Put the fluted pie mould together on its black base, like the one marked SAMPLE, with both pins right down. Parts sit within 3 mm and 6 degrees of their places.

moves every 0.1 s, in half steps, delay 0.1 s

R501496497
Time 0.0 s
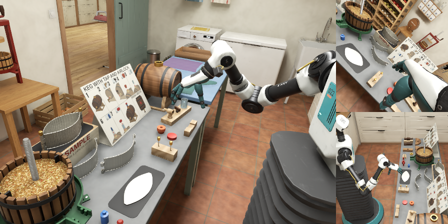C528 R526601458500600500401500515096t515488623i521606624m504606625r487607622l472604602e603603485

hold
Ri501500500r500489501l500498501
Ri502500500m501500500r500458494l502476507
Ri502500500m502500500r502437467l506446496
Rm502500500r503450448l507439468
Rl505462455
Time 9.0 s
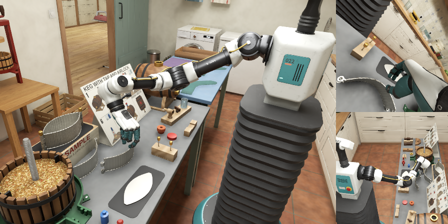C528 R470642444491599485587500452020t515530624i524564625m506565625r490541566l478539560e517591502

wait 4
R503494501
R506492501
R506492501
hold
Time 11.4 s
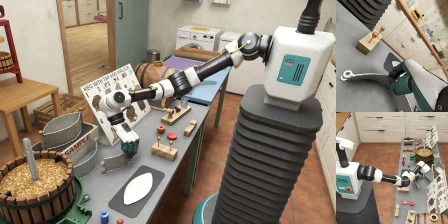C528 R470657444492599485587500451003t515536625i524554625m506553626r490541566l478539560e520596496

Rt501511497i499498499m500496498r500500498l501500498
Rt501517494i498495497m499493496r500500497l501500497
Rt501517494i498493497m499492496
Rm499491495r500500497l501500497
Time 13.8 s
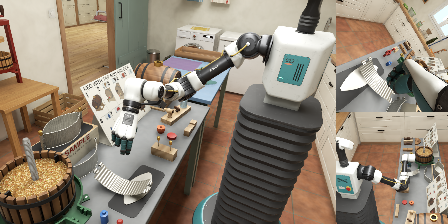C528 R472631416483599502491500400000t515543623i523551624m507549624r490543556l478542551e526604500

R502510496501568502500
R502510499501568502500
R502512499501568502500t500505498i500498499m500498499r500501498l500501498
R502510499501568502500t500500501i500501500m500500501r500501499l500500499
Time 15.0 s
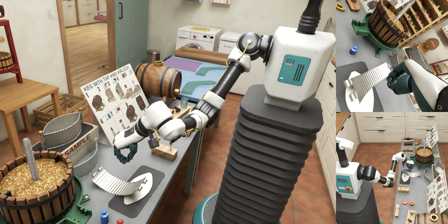C528 R472640415499599517400500493000t516541624i523552625m507550625r490541560l479540554e548615467

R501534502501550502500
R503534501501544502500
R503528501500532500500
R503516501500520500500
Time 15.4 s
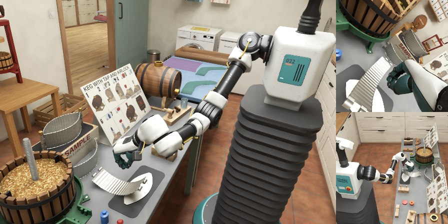C528 R472646415504599516403500526000t516541624i523552625m507550625r490542560l479540555e548611459

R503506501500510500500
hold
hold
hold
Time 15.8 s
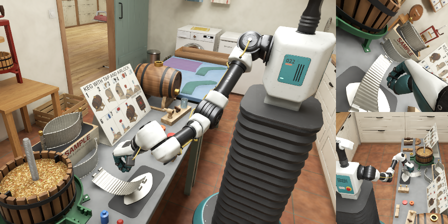C528 R472650415507599516408500539000t516541624i523552625m507550625r490542560l479540555e548609456

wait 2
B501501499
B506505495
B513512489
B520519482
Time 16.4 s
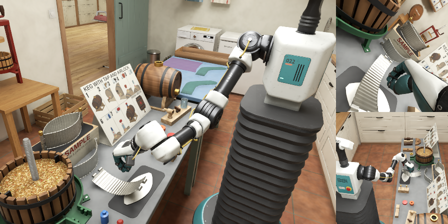C528 R472650416507599515408500539000t516541624i523552625m507550625r490542560l479540555e548609456

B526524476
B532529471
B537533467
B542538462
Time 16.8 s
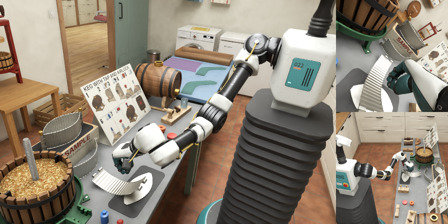C528 R472650412508599515411500545000t516541624i523552625m507550625r490542560l479540555e551609447

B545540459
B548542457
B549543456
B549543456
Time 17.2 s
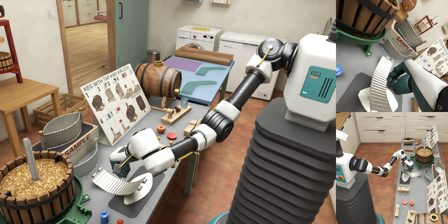C528 R470650407509599514417500556000t516541624i523552625m507550625r490542560l479540555e553609432

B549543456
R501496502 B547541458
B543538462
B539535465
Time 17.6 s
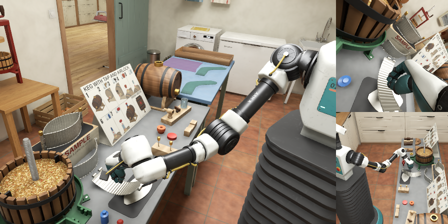C528 R468650400511599513425500566000t516541624i523552625m507550625r490542560l479540555e553609415

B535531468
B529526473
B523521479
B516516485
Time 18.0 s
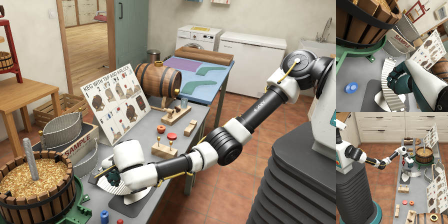C528 R466650397512599512432500573000t516541624i523552625m507550625r490542560l479540555e552609403

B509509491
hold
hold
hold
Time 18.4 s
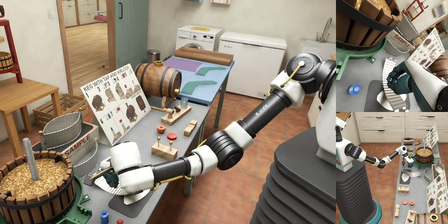C528 R465650396513599511434500575000t516541624i523552625m507550625r490542560l479540555e552610400

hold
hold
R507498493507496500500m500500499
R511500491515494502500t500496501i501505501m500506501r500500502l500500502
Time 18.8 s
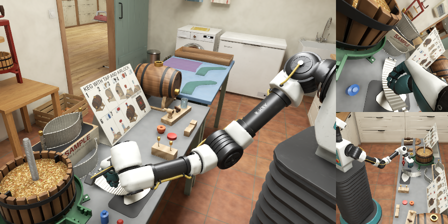C528 R465650396513599511434500575000t516541624i523552625m507550625r490542560l479540555e551609399

R518502487524490504500t499487501i501514501m500512501r499500503
R522504482531486504500t499483501i500517501m500516501r499501503
R525508480534486505500t500486500i500513500m500515500r500500502l500500502
R527506479535486507500r500500502
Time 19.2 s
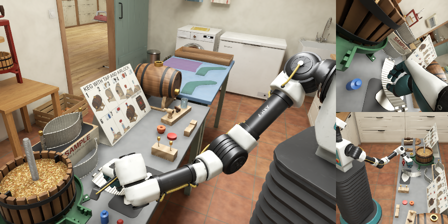C528 R468651394510596527429487569017t515531625i524564626m507561626r490542563l478540556e555611395

R528506480534488509500t500497500l500500502
R529508482534488509500r500499501
R527508486534490509500r500499501
R528508488532492510500l501499501
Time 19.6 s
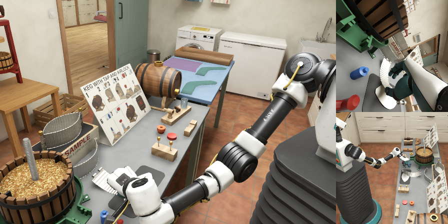C528 R473652391501586551425468557032t515523625i524571626m507570625r490541565l478540559e562614390

R530510488532492513500r500499501
R529508489530492514500
R525508491526494512500
R522504493521496511500
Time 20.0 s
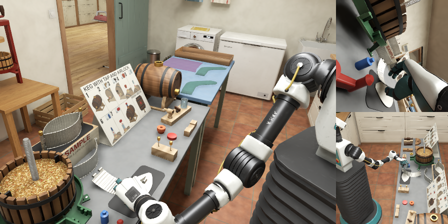C528 R478654389491572569425449543032t515523625i524571626m507570625r490540566l479539560e567616388

R515502498512498509500
R509500499506498506500
R504498500
hold
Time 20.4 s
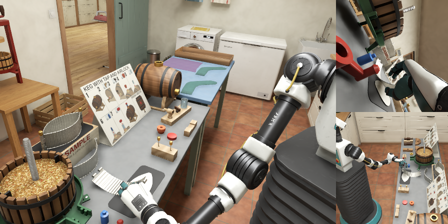C528 R480655388485564576428441536032t515523625i524571626m507570625r490540566l479539560e569617388

hold
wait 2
R505498516t500504499i500498499m500498499
R508502532t501509498i499495499m500496499r500500498l500500499
R511504545t500503500i500498500m500499500r500500499l501500500
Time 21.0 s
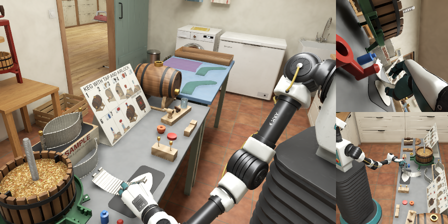C528 R481655389485564575428441535031t515524624i524570625m507570625r490540566l479539560e570618388

R511502545t500506499i499497500m500497500r500500498l500500498
R509502534t499501501i500497501m500496501r500500501l500500501
R505500520t500502500i500496500l500500501
R503498508503500501500t500502501i500495500m500495500
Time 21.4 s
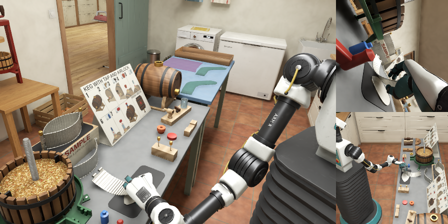C528 R482657398485564575428441535020t515531624i523566625m507566625r490540565l479539559e573622395

Ri500494500m500494500
Rt500503500m500494500
Rt500505500i500495500m500495500
Ri500494500m500494500
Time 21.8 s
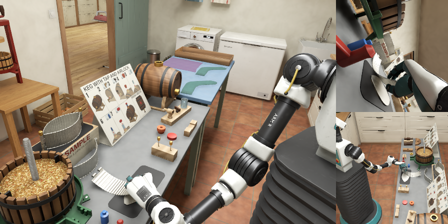C528 R482657399485563576428440535012t515533624i523560626m507559626r490540566l479539560e573622396

Rt500504500i500494500m500494500
Rt500505500i500494500m500494500
hold
Rt500504498i499497498m499498498
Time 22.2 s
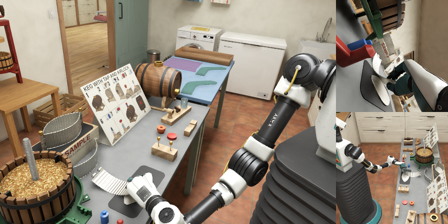C528 R482657399485563576428440535001t515537625i524554626m507553626r490540566l479539560e573622396

Rt501511495i499495497m499495496r500501498l500500498
Rt502517493i498492496m499492495r500500497l501500497
Rr500500497
Rr500500497l501501497
